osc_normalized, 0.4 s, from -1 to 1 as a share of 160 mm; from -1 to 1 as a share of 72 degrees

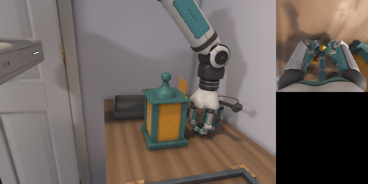R 694 15 17, 0 0 -100, -87 50 0, 11, tips 0 -19 148, 19 3 144, 10 9 145, -4 7 143, -10 -5 144. Base. Camera 369 -463 342, 19 92 -34, 98 -19 1

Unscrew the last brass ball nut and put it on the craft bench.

[0.000, 0.000, 0.000, 0.000, 0.000, 0.000, 0.70, 0.000, -0.047, 0.001, 0.045, -0.025, 0.005, 0.029, 0.044, 0.011, -0.041, 0.055, 0.015, -0.056, -0.018, 0.011, 0.000, 0.000, 0.000]
